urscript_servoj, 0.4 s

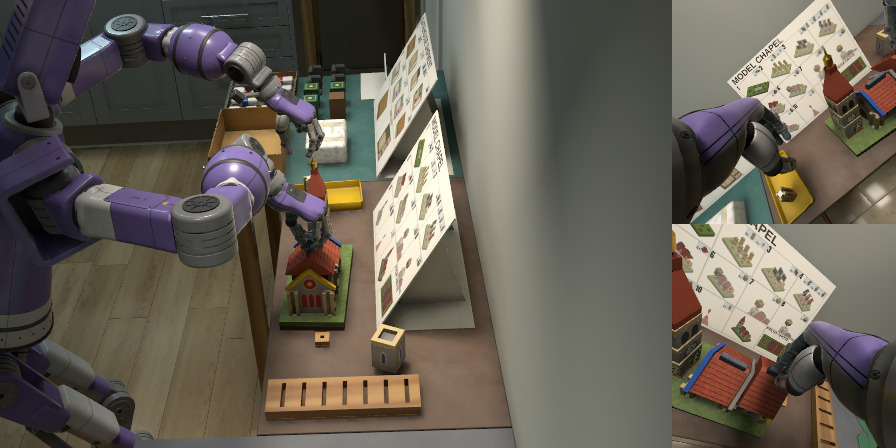R joints 125 64 -107 125 -127 91 -79, 474 -286 171, -1 -4 -100, 78 -62 2, 2, tips 15 35 124, 24 51 125, 7 53 124, -10 33 67. L joints 123 24 -100 84 85 -51 24, 595 -13 211, 0 0 -100, -76 65 0, 28, tips 15 -25 124, 23 -68 126, 6 -69 125, -9 -40 66. Torso joints 454. Base. Camera -103 -1550 1166, 37 74 -57, 87 -49 -7
servoj([2.1795, 1.1124, -1.8608, 2.1878, -2.2126, 1.5858, -1.3798]) # right
rq_move(249) # right
set_thumb([0.015, 0.035, 0.124]) # right
set_index([0.024, 0.051, 0.125]) # right
set_middle([0.007, 0.053, 0.124]) # right
set_ring([-0.010, 0.033, 0.067]) # right
servoj([2.1493, 0.4263, -1.7422, 1.4661, 1.4899, -0.8819, 0.4137]) # left
rq_move(179) # left
set_thumb([0.015, -0.025, 0.124]) # left
set_index([0.023, -0.068, 0.126]) # left
set_middle([0.006, -0.069, 0.125]) # left
set_ring([-0.009, -0.040, 0.066]) # left
set_torso([0.454])
set_base([0.000, 0.000, 0.0000])

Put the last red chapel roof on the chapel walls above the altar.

servoj([2.1195, 1.0930, -1.8866, 2.1764, -2.2759, 1.5659, -1.3327]) # right
rq_move(255) # right
set_thumb([0.019, 0.060, 0.113]) # right
set_index([0.020, 0.038, 0.119]) # right
set_middle([0.005, 0.042, 0.118]) # right
set_ring([-0.010, 0.033, 0.066]) # right
servoj([2.1494, 0.4270, -1.7423, 1.4672, 1.4895, -0.8818, 0.4143]) # left
rq_move(181) # left
set_middle([0.007, -0.068, 0.126]) # left
set_ring([-0.009, -0.039, 0.066]) # left
